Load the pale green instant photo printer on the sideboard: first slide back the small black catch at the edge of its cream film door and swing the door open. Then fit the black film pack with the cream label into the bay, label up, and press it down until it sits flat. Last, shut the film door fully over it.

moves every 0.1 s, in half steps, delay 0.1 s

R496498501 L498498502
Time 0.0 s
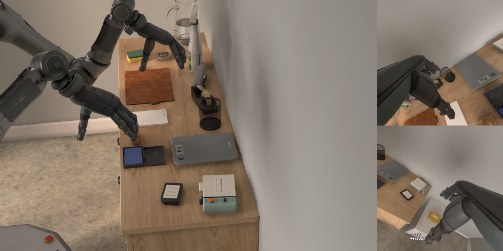C532 R437717602500600500600500509114t518487647i525624648m505625649r485625645l467623622e354692542 L469739741500600500400500491114t518513647i525376648m505376649r485375645l467377622e394751756

Rm500498500
Ri497500500m500477498r500488501l500497501
R498496502i495500500m500448482r500451492l502474508
Ri494500499m502438454r502431465l507437495
Rm503457450r503444438l509430461
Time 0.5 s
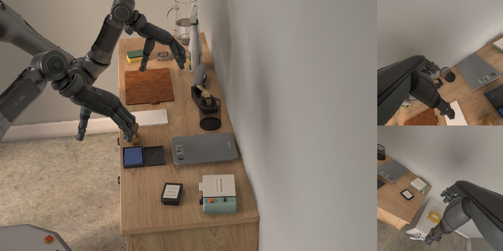C532 R437717602500600500600500509104t518487647i522624648m504595644r485603645l467613626e354692542 L469739741500600500400500491114t518513647i525376648m505376649r485375645l467377622e394751756

Ri498502499m502483467r503476447l506458446 L497498504
Rl501490460
Rm500499493l500501486
Ri499500500m500500495r500500498l500501494
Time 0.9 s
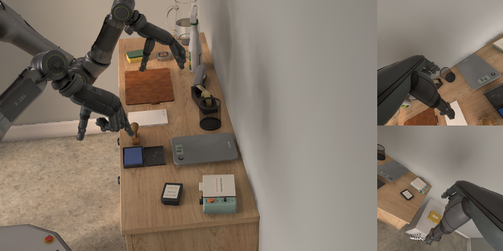C532 R437717602500600500600500509081t518487647i518620649m507552594r488547581l475545577e354692542 L469739741500600500400500491114t518513647i525376648m505376649r485375645l467377622e394751756

R503506505502504500500t500503501i500496500
R511518506506510499500t500507501i500493500
R528542514512522500500t500510501i500491500
R547566520518534500500t500510500i500491500
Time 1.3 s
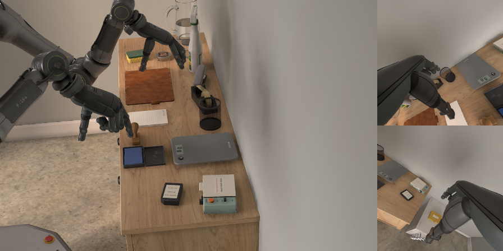C532 R438718602500600501600500507075t518491648i518615649m507552589r488547579l474546572e355695542 L468738741500600500400500491114t518513647i525376648m505376649r485375645l467377622e394751756

R562588527525544499500t500510500i500490500
R571602531529550496500t500510500i500490500
R575608532530554492500t500510500i500490500
R575612534531558490500t500511500i500490500
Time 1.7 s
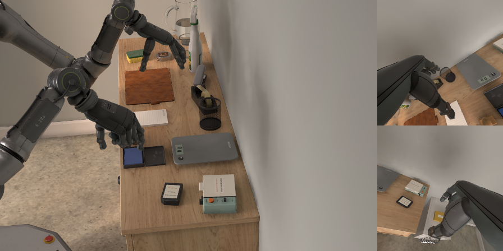C532 R446729605501599512599500488057t518503648i518604649m507552589r488547579l474546571e365719550 L469739741500600500400500491114t518513647i525376648m505376649r485375645l467377622e394751756

R574612535529558488500t500510500i500495500
R574614535529558486500t500510500i500495500
R572616535528558481500t500503500i500494500m500500499l501500499 L498498502
R572616535527558479500t501514498i502480497m500500497r500501497l501501497
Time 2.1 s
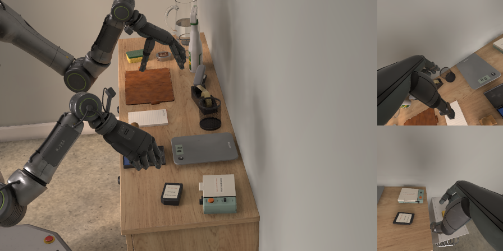C532 R461750612515594530589501454037t518517648i518593649m507552589r488547579l474546571e370746567 L469739741500600500400500491114t518513647i525376648m505376649r485375645l467377622e394751756

R572616537523558476500t500501500i500499500m500500499r500501500l500501500
R572616539521558476500t499499500m500500501r500500501l500500501
R572614539520558473500i499509501
R570610539518556473500
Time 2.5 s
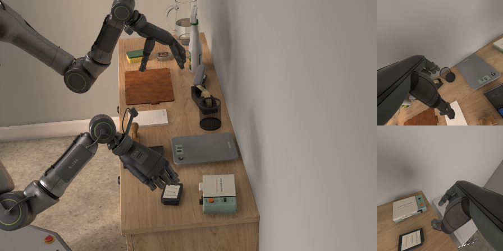C532 R475769618537586536569501427030t518522648i518587649m507552588r488548578l474547571e369768590 L469738741500600500400500491114t518513647i525376648m505376649r485375645l467377622e394751756

R558596534513550474500
R543574529508538479500
R527546520503524486500
R512522511502514492500
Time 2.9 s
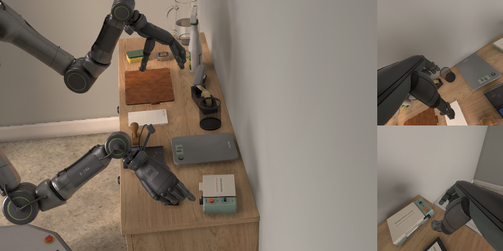C532 R487786624557576530545501411032t517521648i518590649m507552588r488548579l475546571e367780614 L469739741500600500400500491114t518513647i525376648m505376649r485375645l467377622e394751756

hold
R500500502
hold
hold
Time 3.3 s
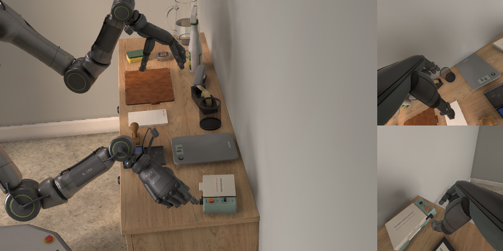C532 R489789625561574527540500408032t517521648i518590649m507552588r488548579l475546571e366782618 L469738741500600500400500491114t518513647i525376648m505376649r485375645l467377622e394751756

hold
hold
R498494502
hold
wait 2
